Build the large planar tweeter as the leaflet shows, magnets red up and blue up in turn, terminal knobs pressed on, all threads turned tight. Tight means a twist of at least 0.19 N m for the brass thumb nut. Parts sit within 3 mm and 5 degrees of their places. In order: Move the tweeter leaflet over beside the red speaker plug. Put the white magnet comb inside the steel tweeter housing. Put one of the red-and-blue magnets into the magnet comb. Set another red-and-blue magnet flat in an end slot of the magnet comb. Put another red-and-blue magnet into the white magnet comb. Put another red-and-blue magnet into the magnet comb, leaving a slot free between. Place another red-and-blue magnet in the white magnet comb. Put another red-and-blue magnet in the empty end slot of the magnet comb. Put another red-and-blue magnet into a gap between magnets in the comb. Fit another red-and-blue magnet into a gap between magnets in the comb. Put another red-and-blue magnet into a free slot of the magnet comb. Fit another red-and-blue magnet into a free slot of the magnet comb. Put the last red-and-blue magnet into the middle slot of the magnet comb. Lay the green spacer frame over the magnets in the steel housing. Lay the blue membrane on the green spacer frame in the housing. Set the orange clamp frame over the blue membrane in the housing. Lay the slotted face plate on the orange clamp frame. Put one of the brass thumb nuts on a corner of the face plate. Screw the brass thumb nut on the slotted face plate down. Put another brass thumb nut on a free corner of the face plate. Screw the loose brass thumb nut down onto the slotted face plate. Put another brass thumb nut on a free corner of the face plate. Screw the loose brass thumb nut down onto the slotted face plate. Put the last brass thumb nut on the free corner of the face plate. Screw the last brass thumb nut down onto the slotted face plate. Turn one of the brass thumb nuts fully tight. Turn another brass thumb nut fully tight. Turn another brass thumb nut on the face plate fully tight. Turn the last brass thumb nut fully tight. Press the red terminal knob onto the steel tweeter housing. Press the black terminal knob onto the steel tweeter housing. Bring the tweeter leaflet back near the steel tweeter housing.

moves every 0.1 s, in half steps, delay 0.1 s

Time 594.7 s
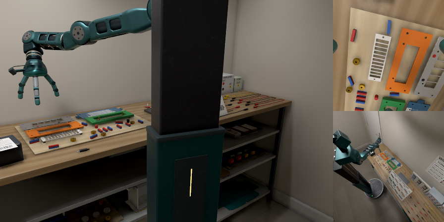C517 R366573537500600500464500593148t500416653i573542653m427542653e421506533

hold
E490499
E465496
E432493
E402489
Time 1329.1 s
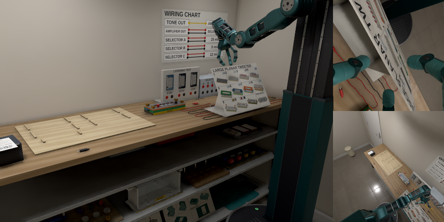C517 R606550689525589462457475413060t500462653i533519652m467519652e610510637

R521498524
R504500507
hold
hold
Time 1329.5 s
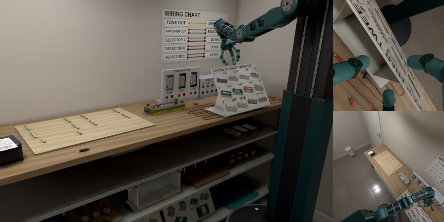C517 R609550692526589462454477414060t500462653i533519652m467519652e611506639

hold
hold
R501516496
R503532492500502500500
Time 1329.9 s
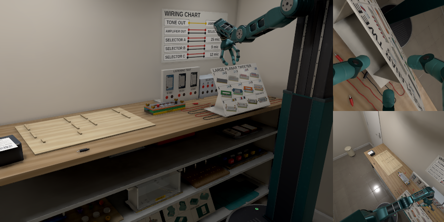C517 R609551692526589462454477414060t500462653i533519652m467519652e611507639

R504538487
R507534487
R510532487
R509528489
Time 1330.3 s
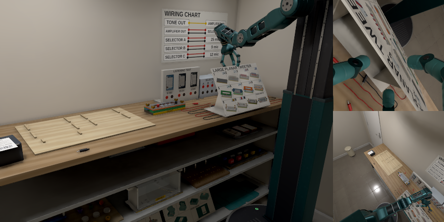C517 R610559689526589462453477415060t500462653i533519652m467519652e612513636

R506516492
hold
hold
Rt500503500i498499500m502499500
Rt500509500i493496500m507496500
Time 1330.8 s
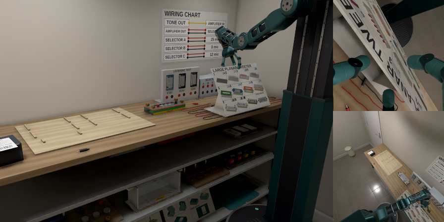C517 R611561688526589462453477415060t500462653i533519652m467519652e613515635

Rt500512500i490494500m510494500
Rt500512500i490494500m510494500
R500500500t500512500i490494500m510494500
Rt500505500i492495500m509495500
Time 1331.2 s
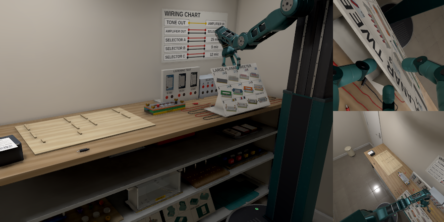C517 R611561688526589462453477415035t500476653i523513652m477513652e613515635

Rt500504500i496498500m504498500
hold
Rt500508497i493496496m507496496
Rt500501500i498499500m502499500
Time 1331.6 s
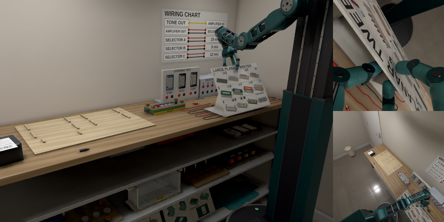C517 R611561689526589462453477415023t500481653i517510652m483510652e613515635

Rt500504498i495497498m506497498
Rt500512494i484491491m515491491
Rt500523486i471483479m528484479
Rt500525483i469482473m529483474
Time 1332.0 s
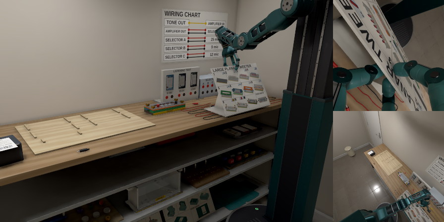C517 R611561688526589462453477415002t500491648i510506649m493504647e613515635

Rt500515490i477486481m520489484
Rt500511493i481489486m515491488
Ri480489486m516491488
Rt500512492i479488484m517490487
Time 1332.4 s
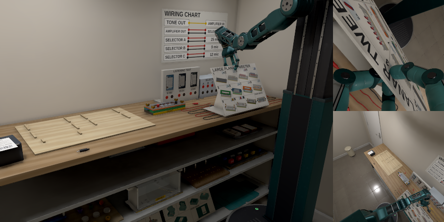C517 R611561689526589462453477415000t500493647i509505648m494503646e613515635

hold
R500496500t500513491i478487483m518489485
R500482500t500514491i477487482m519489485
R500466500t500514490i476486481m520489484
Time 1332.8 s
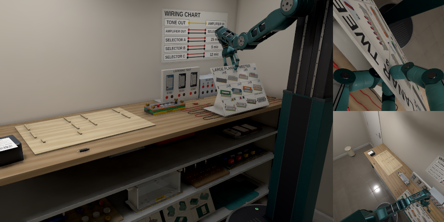C517 R611561688526589462453477415000t500493647i509505648m494503646e613515635

R500456500t500515490m520488483
R500454500t500516489i474485478m522487481
R500458500t500518487i472484475m524486478
R501466499t500519487i471483474
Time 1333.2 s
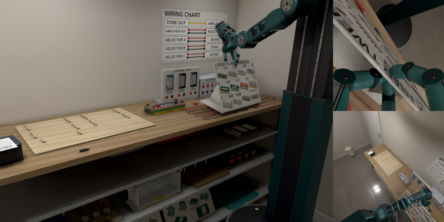C517 R611552689525589462453477415000t500494647i510506649m494503646e612513636

R500480497m525486478
hold
hold
hold
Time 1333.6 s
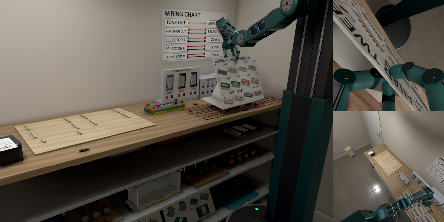C517 R611549689525589462453477415000t500494647i509505648m494503646e612512637

hold
hold
R501498499
hold
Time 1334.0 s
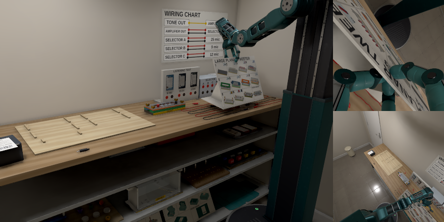C517 R611549689525589462453477415000t500494647i509505648m494503646e612512637

hold
B503500500
B510500500
R497498497500500497500 B520500501
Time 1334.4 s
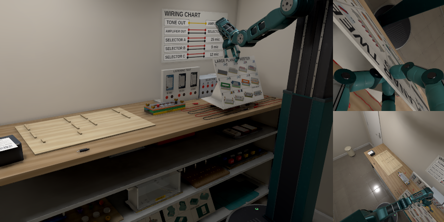C517 R611549688525589462453477415000t500494647i509505648m494503646e611512636

B531500501
B542500501
B550500501
B557500501
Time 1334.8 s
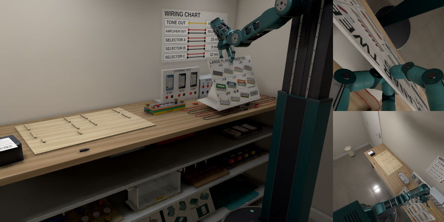C517 R597549681526589462453477415000t500494647i509505648m494503646e595512627

B562500501
B565500502
B566500502
B566500503
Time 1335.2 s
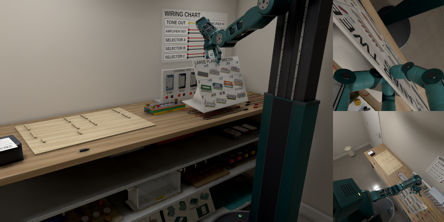C517 R572549667527589462454477414000t500494647i509505648m494503646e570512613

B564500503
B560500502
B554500502
B547500502
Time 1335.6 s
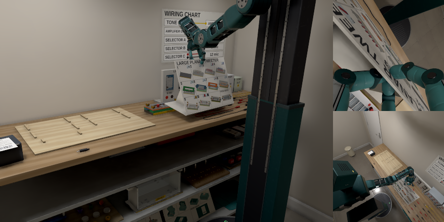C517 R547549653527589463454478414000t500494647i509505648m494503646e547512600

B538500501
B528500501
B517500501
hold
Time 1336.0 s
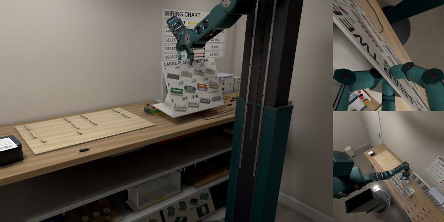C517 R533549645527589463455478414000t500494647i509505648m494503646e536512593

R508498503
hold
hold
hold
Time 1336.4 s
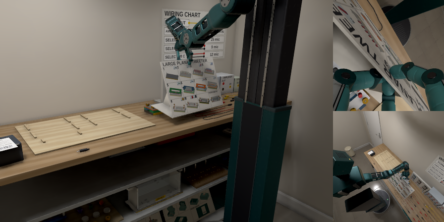C517 R534549645527589462455477414000t500494647i509505648m494503646e536512593

R494498497500500500500
hold
hold
hold
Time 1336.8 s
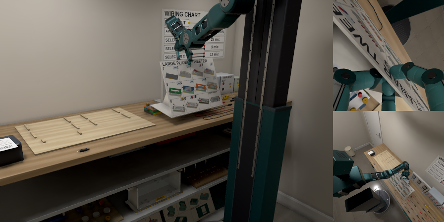C517 R533549645527589463455477414000t500494647i509505649m494503646e536512593

R509508495500502500500
R513516488500506500500
R512522486
R507524490
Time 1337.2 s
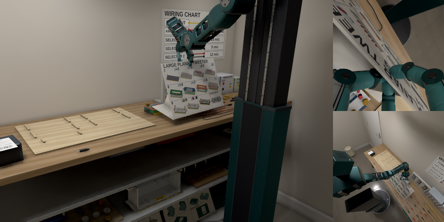C517 R535551644526589462453477415000t500494647i509505649m494503646e537516592

R504524496499502499500
R503520497
R500512500500500500500
R500504500
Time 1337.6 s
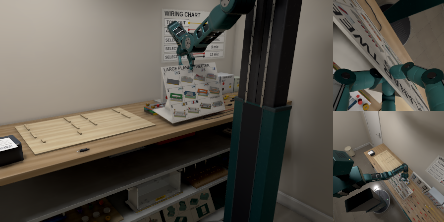C517 R536557643525589461452477416000t500494647i509505649m494503646e538517591

hold
hold
R500500500
R500504500
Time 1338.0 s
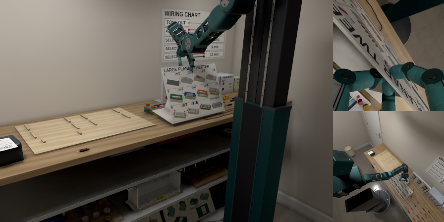C517 R536557643525589462452477415000t500494647i509505649m494503646e538518591

R500508500
R500510497
R500510497
R500508500
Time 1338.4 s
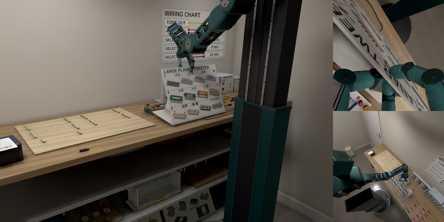C517 R536559643525589461452477415000t500494647i509505649m494503646e538518590

R500508500
R500510500
R501510499
R501512499
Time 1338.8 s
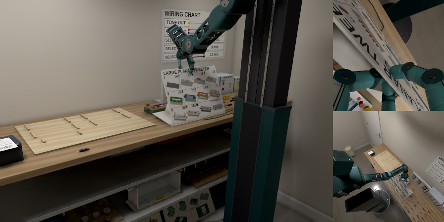C517 R536561643525589462452477415000t500494647i509505648m494503646e538518590

hold
R501496499
hold
R500494500
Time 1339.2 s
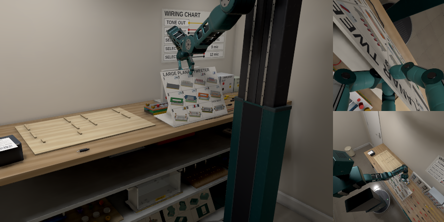C517 R536562643525589461452477415000t500494647i509505648m494503646e538518590

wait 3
R501500499t500518487i472484475m524486478
Rt500508493i481489485m515492488
Rt500489502i502501499m494503501
Rt500475506i517510504m479512506
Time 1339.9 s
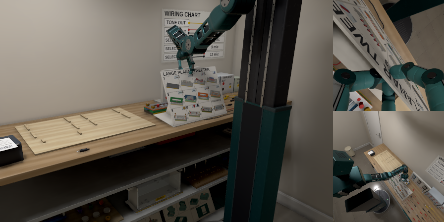C517 R536562643525589462452477415000t500494647i509505648m494503646e538519590

Rt500474506i520512504m476514506
Rt500482503i518510504m477513505
Rt500491501i508505502m489506502
Ri502501500m498501500
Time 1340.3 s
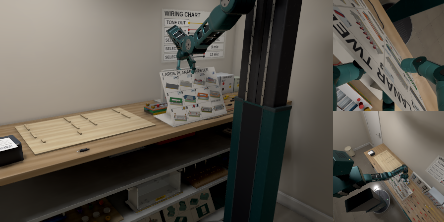C517 R536562643526589461452477415051t500466652i529516652m470517652e538519590

Rt500498500m502499500
hold
Rt500501500
hold
Rt500502500
R500494500t500498500i504502501m497502500
R494474508t500496499i504502500m496502500
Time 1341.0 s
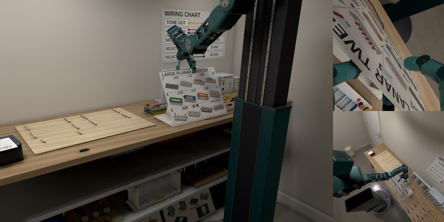C517 R536562643526589461452477415052t500464653i529517652m471517653e538518591

R487452518
R484434524i502501500
R484424524
R487432518t500501500
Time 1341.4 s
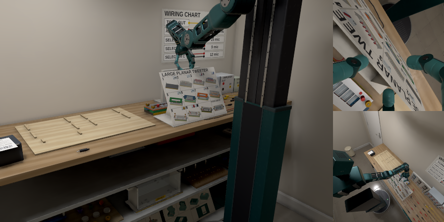C517 R533550647526589461452477415061t500460652i533519652m467519653e535507596

R491448514
R496470507t500502501
hold
Rt500501500
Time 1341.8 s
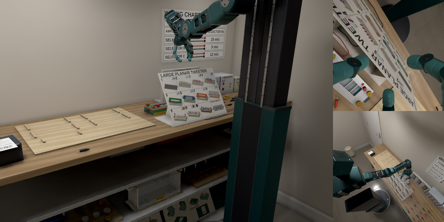C517 R532541650526589461452477415060t500461653i533519653m467519653e534501598

hold
hold
hold
hold
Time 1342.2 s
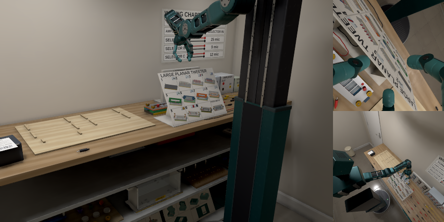C517 R532541650526589461452477415059t500462652i533519653m467519653e534501598

hold
hold
hold
hold
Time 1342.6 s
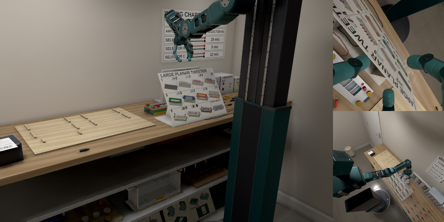C517 R532541650526589461452477415059t500462652i533519653m467519653e534501598

done
